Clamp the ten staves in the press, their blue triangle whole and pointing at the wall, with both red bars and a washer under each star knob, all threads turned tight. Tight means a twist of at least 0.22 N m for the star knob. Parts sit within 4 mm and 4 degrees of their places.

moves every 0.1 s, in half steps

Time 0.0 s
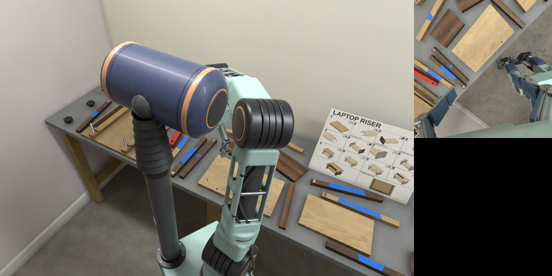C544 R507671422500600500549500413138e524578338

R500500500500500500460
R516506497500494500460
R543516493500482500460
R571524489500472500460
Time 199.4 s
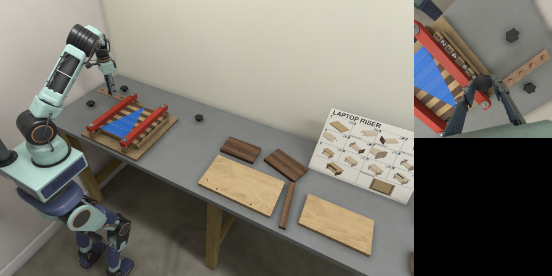C544 R373709568500600500439500579042e389606488

R599480543502474498500
R591484541502476500500
R570506531500482500500
R543528519500490498500
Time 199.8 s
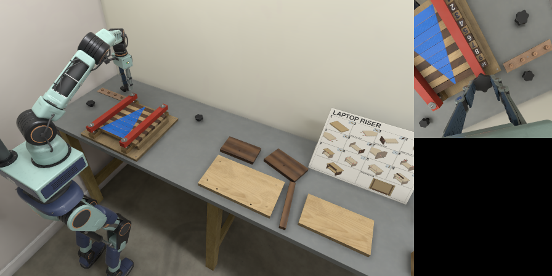C544 R391705575499600500427499568042e395615491

R517526509
R504510502502498498500
R500502500
R500502500
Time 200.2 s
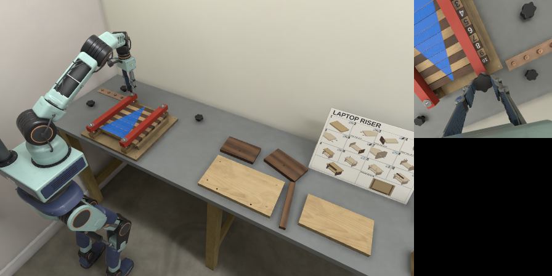C544 R395710577500600501425500566042e396617492

hold
hold
hold
R498506500
R498510500
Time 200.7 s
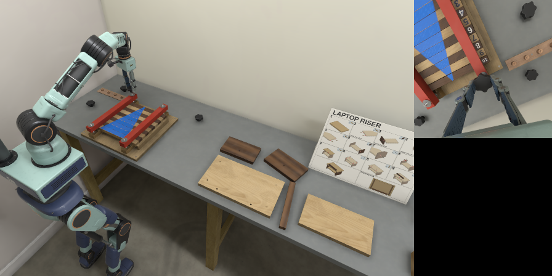C544 R394711577500600500425500566042e396617492

R498512500
R498512500
R498512500
R500510502
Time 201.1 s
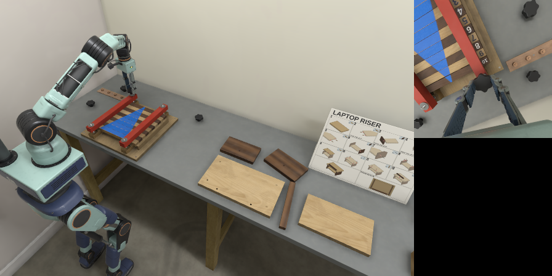C544 R394713577500600500425500566042e396618493

R500506502
R500502500
hold
hold
R500502500500550500500
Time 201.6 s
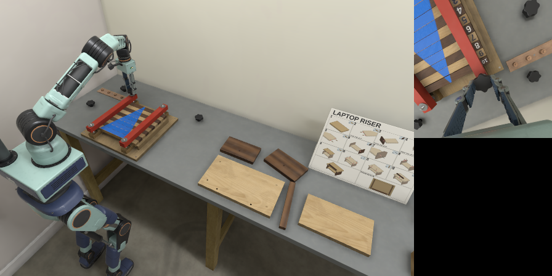C544 R394714577500600500425500566042e396618493

R500502500500598500500
R500502500500616500500e479488507
R500502500500618500500
R500502500500618500500
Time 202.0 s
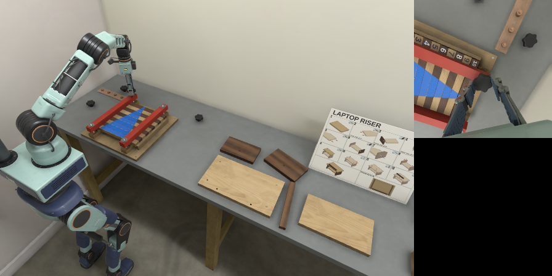C544 R394714577500600500496500600042e391615494

R500502500500618500500
R500502500500616500500
R500502500500616498500
R500502498500618498500
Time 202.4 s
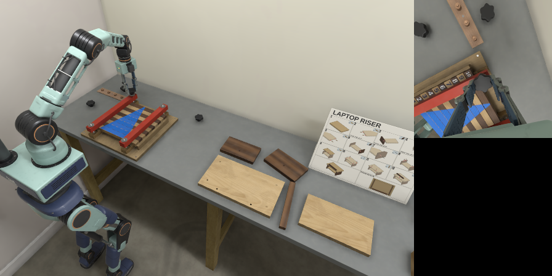C544 R394714577500600500574500567042e385612496

R500502498500618498500
R500502498500616498500
R500502498500616498500
R500502498500620498500e475492508
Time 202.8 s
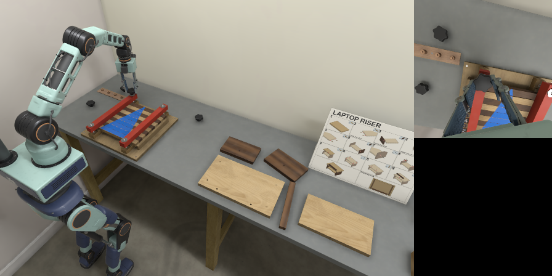C544 R394714577499600500599501485042e379609498

R500502498500620498500
R500502498500618498500
R500502498500618498500
R500500498498616498500
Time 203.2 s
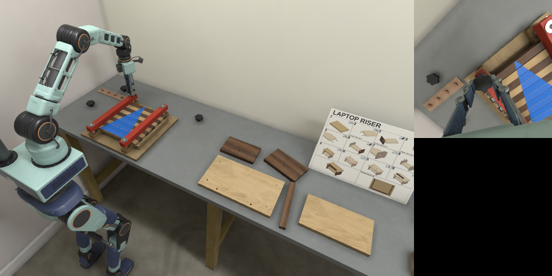C544 R394714577499600501550501413042e373608500

R500500500498620498500
R500498500498616498500
R500496500498618498500
R500496500498618498500
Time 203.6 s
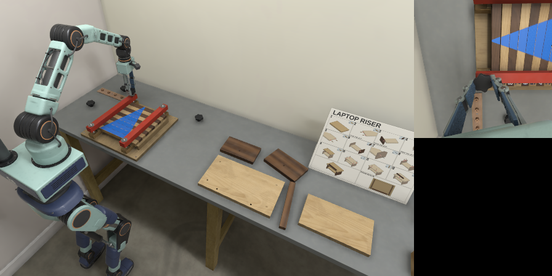C544 R394714577499600501474500403042e366608502

R500494500498618498500
R500492500498616498500
R500492500498610498500e477502508
R500492498500568500500e490500503
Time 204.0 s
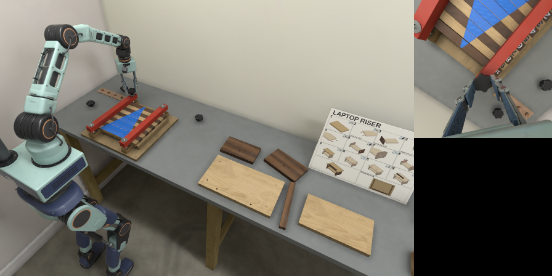C544 R394714577500600500409500458042e360608504

Re494500502
hold
R500490498500500500500
hold
R500498498
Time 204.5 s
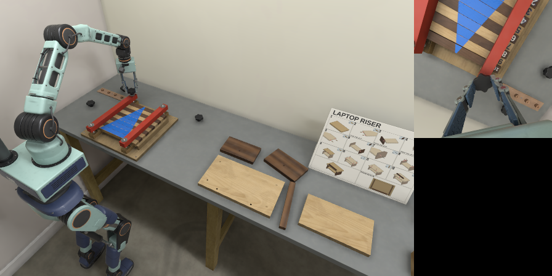C544 R394714577500600500402500478042e359608504

hold
hold
hold
R500500500
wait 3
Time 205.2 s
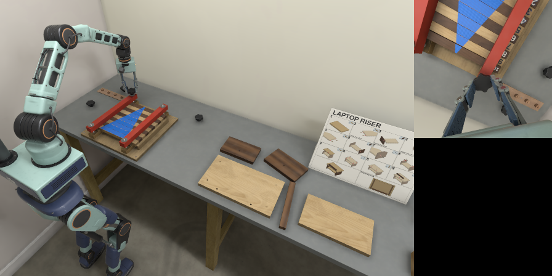C544 R394714577500600500402500478042e360609505

R500500500500500500515
hold
hold
hold
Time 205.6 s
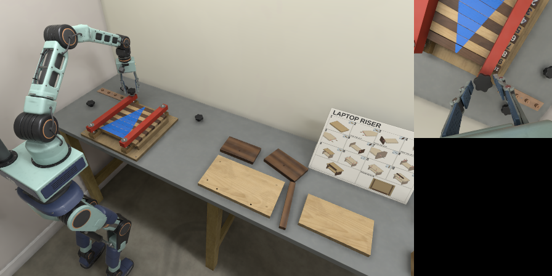C544 R394714577500600500402500478057e360609505

hold
R500498498500470500500
R500494498498422500500
R500494500498394500500
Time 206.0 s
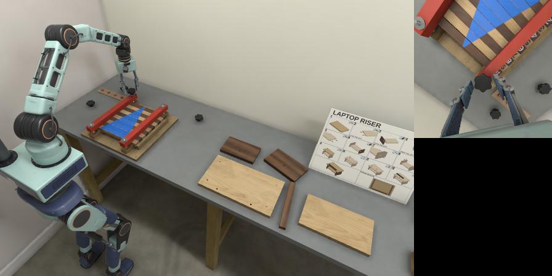C544 R394713577500600500418500443057e361608504

R498498500500384500500
R498500500500384500500
R500500498500384502500
R502500500500386502500
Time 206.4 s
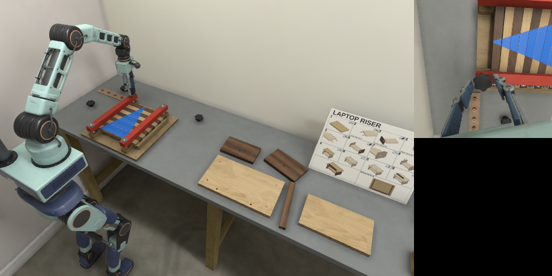C544 R394713577500600500491500400057e367608502

R502500500500386500500
R500500500500386500500
R500500500498386500500
R500502500498384500500
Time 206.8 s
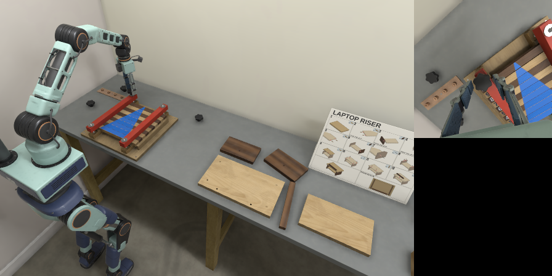C544 R394713577501600500570499429057e373608499

R500502500500386502500
R500502498500384502500e537508489
R502502500498384500500
R500500500498384500500
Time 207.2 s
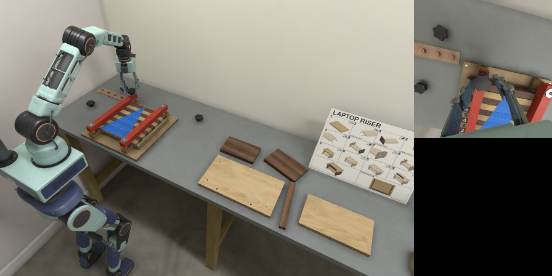C544 R394714577500600500600500497057e379609497

R500500502500386502500
R500502500500386502500
R500502500500386500500
R498500500500384500500
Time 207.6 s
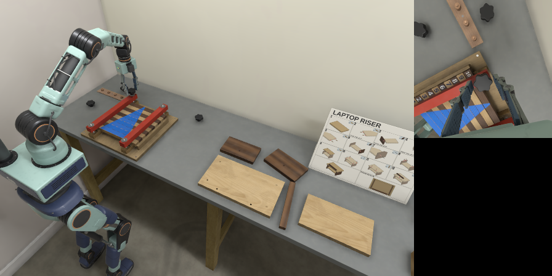C544 R394714577500600500558500581057e385612496

R500500500500384500500
R502502500500384500500e534520494
R500500502498384500500
R500500502498384500500
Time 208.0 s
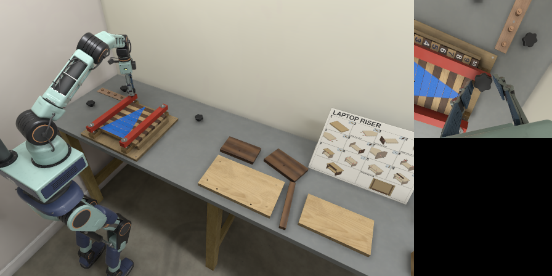C544 R394714577500600500475500597057e392615494

R500500500500386502500
R500502500500416502500
R500500500500462500500
hold
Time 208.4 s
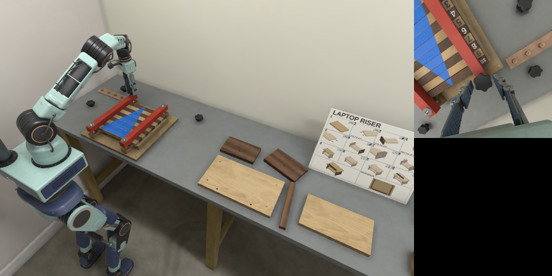C544 R394714577500600500432500573057e395618493

hold
R500502500500502500478
hold
hold
